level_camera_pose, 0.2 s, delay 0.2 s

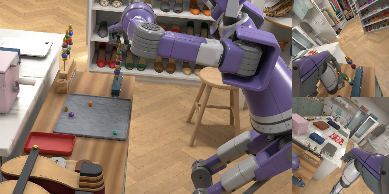R -40 459 1971, 0 100 0, -100 0 7, 96, tips 15 -12 123, 21 106 124, 4 106 125, -13 107 122. L -45 718 1784, -2 100 3, 68 3 -73, 1, tips 18 -35 106, 19 -57 108, 7 -45 63, -10 -43 55. Base. Camera 879, 4 46 89, 100 -9 0
R490615743500600500400500507096t500500500i500500500m500500500r500500500 L489679696498600503568503427001t500500500i500500500m500500500r500500500 B500500500

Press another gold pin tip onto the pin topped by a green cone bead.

L489684696498600502568503427000t504475483i505523482r500501501
